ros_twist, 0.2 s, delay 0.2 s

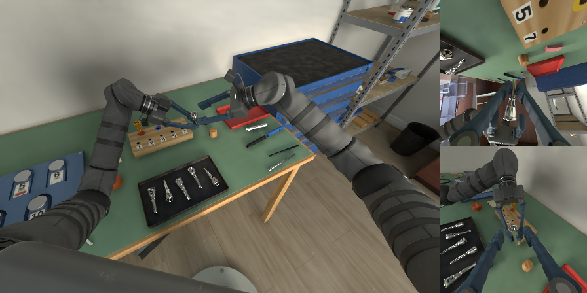R 567 167 186, 3 88 -48, 95 13 30, 46. L 581 207 120, 29 -77 -58, 95 14 28, 10. Camera 97 15 574, 64 12 -75, 19 -98 0

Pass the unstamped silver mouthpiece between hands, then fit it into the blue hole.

right_twist: {linear: {x: 0.001, y: 0.027, z: -0.015}, angular: {x: 0.05, y: 0.01, z: 0.03}}
right_gripper: {position: 0.046}
left_twist: {linear: {x: 0.000, y: 0.000, z: 0.000}, angular: {x: 0.00, y: 0.00, z: 0.00}}
left_gripper: {position: 0.000}
